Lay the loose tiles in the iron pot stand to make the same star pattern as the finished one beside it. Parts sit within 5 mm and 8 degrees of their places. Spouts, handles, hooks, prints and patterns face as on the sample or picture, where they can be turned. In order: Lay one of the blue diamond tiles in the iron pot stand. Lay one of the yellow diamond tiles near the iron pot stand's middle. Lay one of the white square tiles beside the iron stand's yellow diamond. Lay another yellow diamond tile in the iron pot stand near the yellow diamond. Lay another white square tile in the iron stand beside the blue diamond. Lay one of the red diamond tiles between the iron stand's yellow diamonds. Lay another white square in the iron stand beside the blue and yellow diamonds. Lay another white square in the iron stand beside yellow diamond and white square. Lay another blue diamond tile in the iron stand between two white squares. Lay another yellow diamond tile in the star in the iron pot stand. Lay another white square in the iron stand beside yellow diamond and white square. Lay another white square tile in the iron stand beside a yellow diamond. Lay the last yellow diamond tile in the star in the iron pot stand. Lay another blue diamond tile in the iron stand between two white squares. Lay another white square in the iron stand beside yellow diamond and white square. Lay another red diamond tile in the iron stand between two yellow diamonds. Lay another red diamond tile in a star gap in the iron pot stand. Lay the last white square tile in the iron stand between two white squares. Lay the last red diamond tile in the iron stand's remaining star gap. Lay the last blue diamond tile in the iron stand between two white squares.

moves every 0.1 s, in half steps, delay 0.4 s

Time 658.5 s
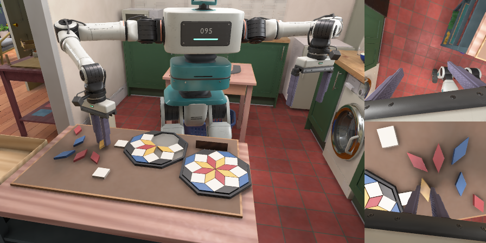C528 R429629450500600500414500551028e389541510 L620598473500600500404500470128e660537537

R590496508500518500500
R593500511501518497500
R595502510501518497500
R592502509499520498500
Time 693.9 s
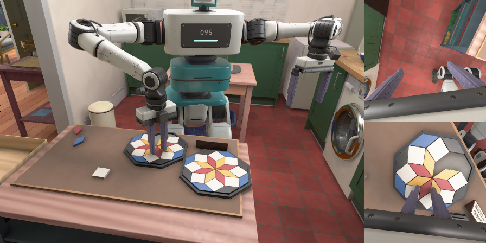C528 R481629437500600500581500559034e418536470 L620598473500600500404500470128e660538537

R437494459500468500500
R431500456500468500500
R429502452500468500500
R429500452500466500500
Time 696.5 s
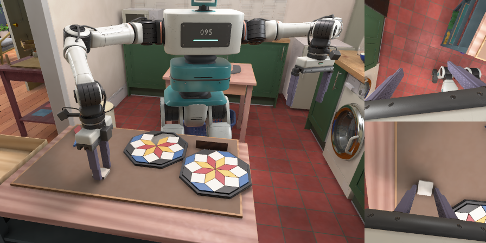C528 R439633409500600500520500598051e411542475 L620598473500600500404500470128e660538537

hold
hold
hold
R500490500
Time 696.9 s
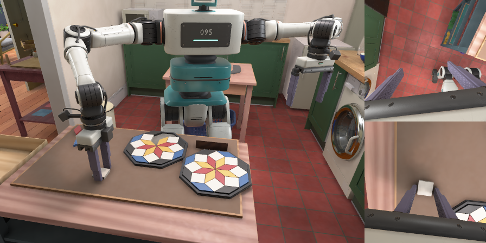C528 R439633409500600500520500598041e411542475 L620598473500600500404500470128e660538537

R501478502
R507470507500506500500
R514470519500512500500
R531476539500518500500
R547484558502524499500
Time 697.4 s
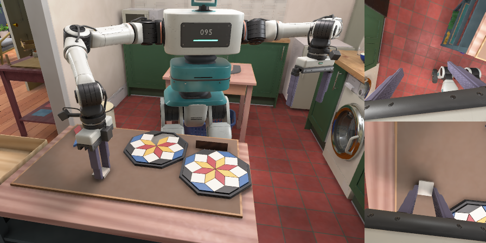C528 R439631410500600500520500598041e411541475 L620598473500600500404500470128e660538537

R555492570502528499500
R560498576502528499500
R563502579502528499500
R561500577502528499500e498492504
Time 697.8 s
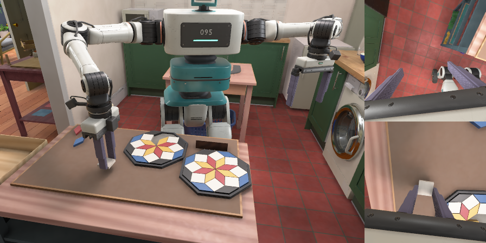C528 R446626418500600500533500595041e407538479 L620598473500600500404500470128e660538537

R561500577502528499500e502490499
R561500577500528500500e507494493
R563504579500528500500e510498489
R561504577502528499500e516498483
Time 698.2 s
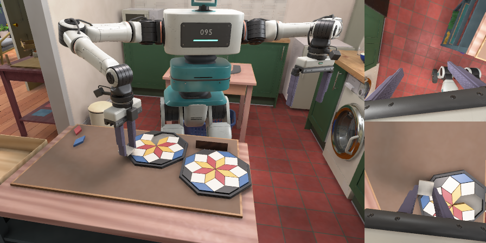C528 R459626434500600500552500586041e405537482 L620598473500600500404500470128e660537537

R556506571502528499500
R550510563502528499500
R538510547502524499500
R527508533502518499500
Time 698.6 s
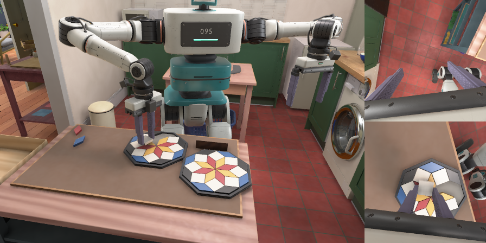C528 R473626451500600499568501573041e407536480 L620598473500600500404500470128e660537537

R517504520500510500500
R508502509500504500500
hold
R500500500
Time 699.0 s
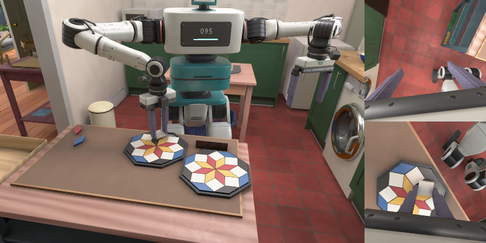C528 R481628462500600500580500560041e411537475 L620598473500600500404500471128e660537537

hold
hold
R500502500
R502504499500502500500
R502506499
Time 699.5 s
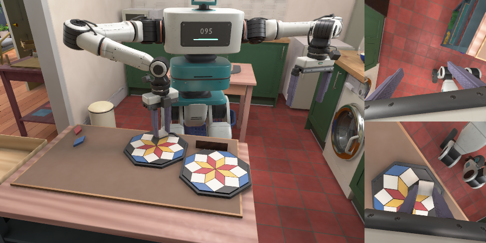C528 R482629464500600500581500558041e412538474 L620598473500600500404500470128e660537537

R500506500
R498508501
R500508500
R500508500
R500506500
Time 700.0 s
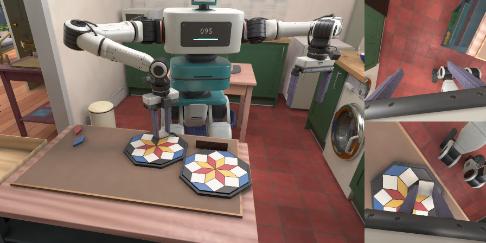C528 R483630463500600500582500558041e412538474 L620598473500600500404500470128e660537537

R500506500
R500504500500500500510
R500502500500500500506
hold
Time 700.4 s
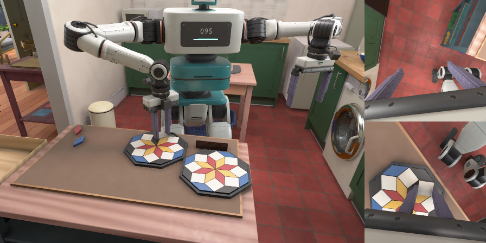C528 R483631464500600500582500558041e413539474 L620598473500600500404500470128e660537537

hold
hold
hold
hold
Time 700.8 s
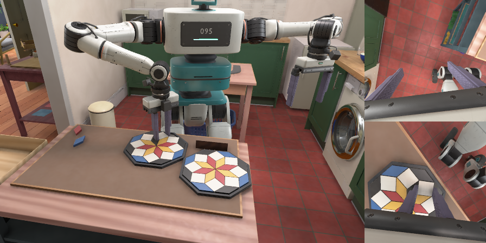C528 R483632463500600500582500558050e413539474 L620598473500600500404500470128e660537537

hold
R500490500
R498478501499500498491
R487472501
R470472504e471480529
R444478508
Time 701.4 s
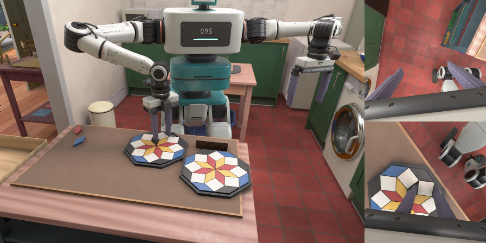C528 R483632464500600500582500558047e413539474 L620598473500600500404500470128e660537537

R420486511
R402494516501502502500
R393498517
R390500516
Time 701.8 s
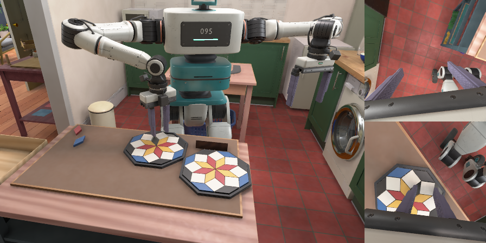C528 R478626464501600499582500558043e405536481 L620598473499600500404499471128e660537537

R390500516
R390500516
R390500516501502502500e482536616
R390502516e491538608
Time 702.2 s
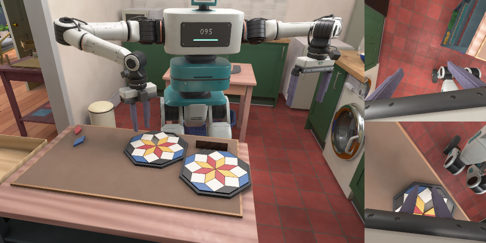C528 R456625467501600500582499557038e390541506 L620598473499600500404499470128e660537537

R392502515
R389504514
R390506516499502503500
R401510514e511520552
